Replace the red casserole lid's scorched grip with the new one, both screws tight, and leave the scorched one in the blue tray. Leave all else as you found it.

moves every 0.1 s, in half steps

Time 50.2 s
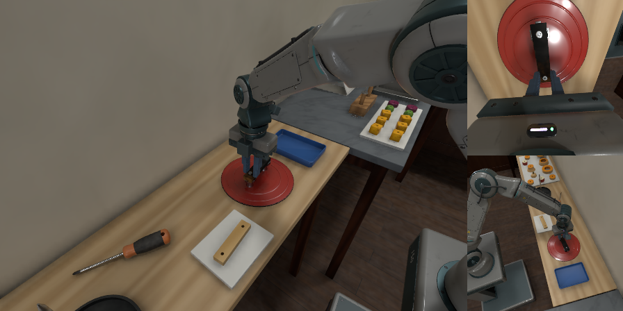C539 R509612371500600500574500432021e546511303

R496502497500614500500e469526469
R501500502500574500500
hold
R500500500
hold
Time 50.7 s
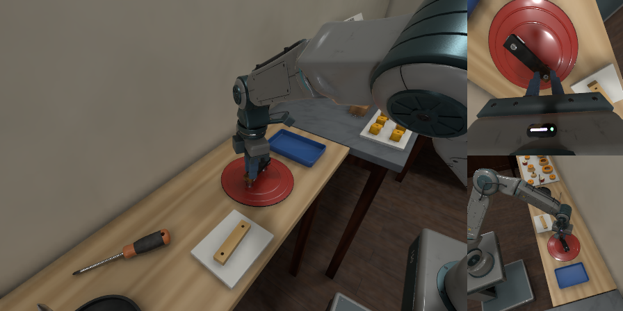C539 R508612371500600500528500404021e542514298

hold
R499500498
R499500498500500500479
R499500498
hold
hold
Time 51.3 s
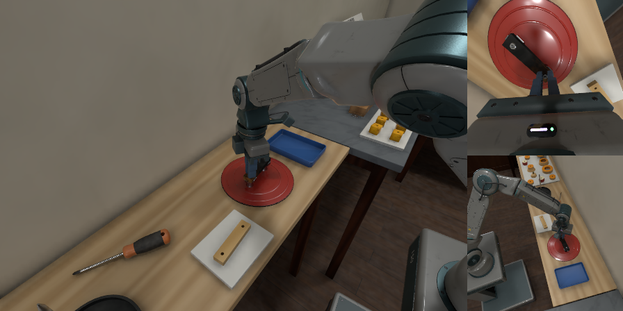C539 R508612371500600500528500404010e542514298

R499500498500492500500
R499500498500450500500
R500500500500406500500e522480522
R500500500500382500500
R500500500500386500500e527480527
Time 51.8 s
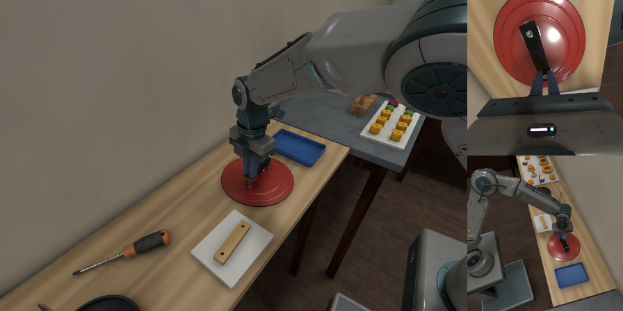C539 R508612371500600500575500434009e546511302

R500496500500426500500
R500494500
R500488500
R500482500500500500500
R500470500
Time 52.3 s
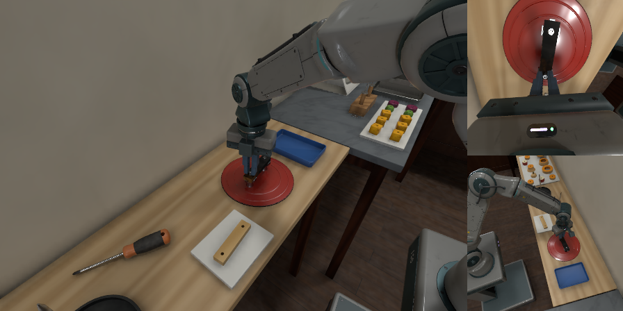C539 R508609371500600500592500461009e549508304

R499464494500504500500
R492466470500524500500
R482472442500548500500e505490448
R473484411500578500500e497496423
R469494393499602498500e495504409
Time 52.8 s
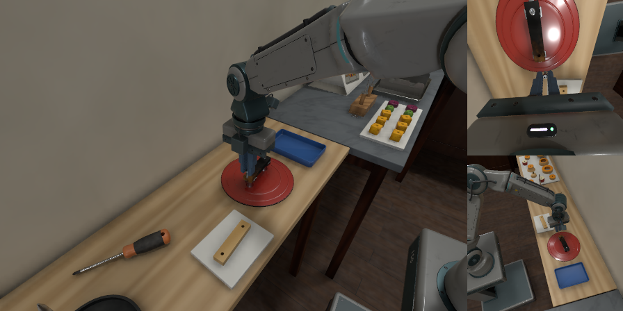C539 R505602363500600500580500441009e551505294

R465498385497614499500e494510403
R464502384497618499500e494518403
R464504384497618499500e495524400
R466512387499614498500e494532403
R471526405500600500500e489538416
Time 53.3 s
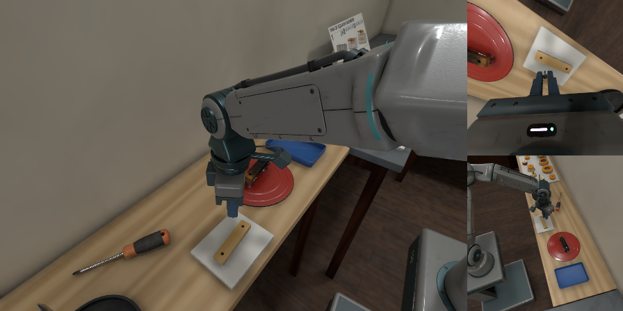C539 R495602330500600500480500402009e550511268

R478540428500580500500e486540436
R489530461498548501500e489528465
Re496510488
hold
hold
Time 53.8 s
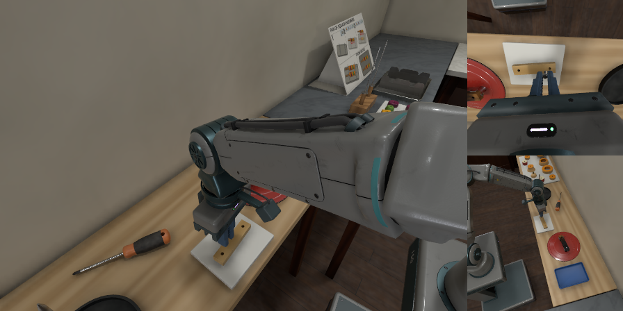C539 R492608320500600500445500416009e548516259

R496508496
R491514491
R488518490499500498500
R491516491
R496514496
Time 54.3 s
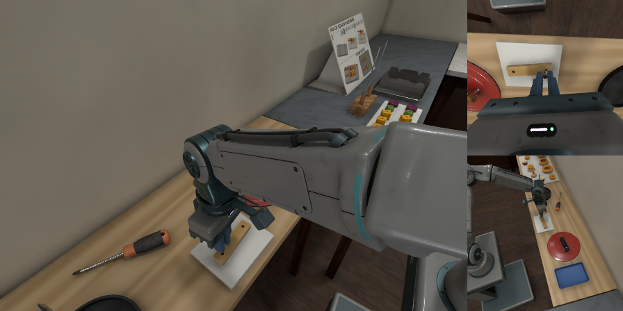C539 R490611318500600499445500416009e546518258

R499510498
R500510500
R500510500
R501508502
hold
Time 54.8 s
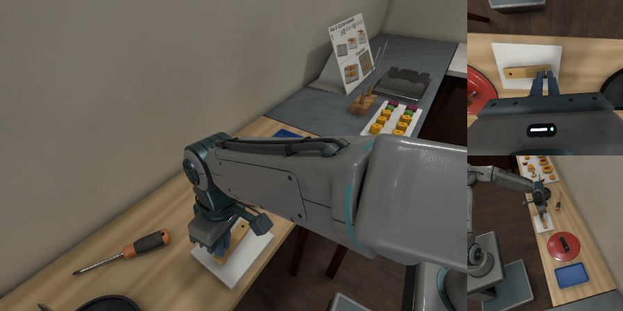C539 R490614318500600499445500416009e545519259

hold
hold
R500506500
R500514500
R500512500
R500504500500500500512
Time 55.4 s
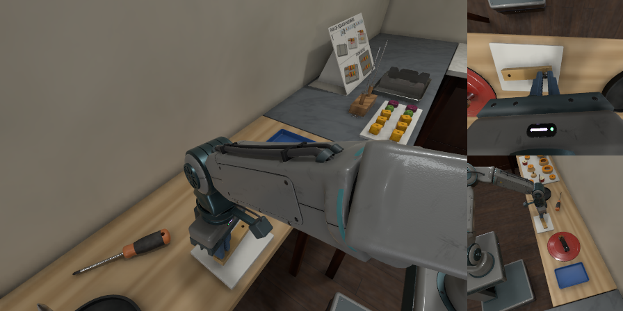C539 R490616318500600499445500416009e545520259

R500496500
R500486500
R502456504
R506432513500508500500e522478500
R515442535500546500500e506494499
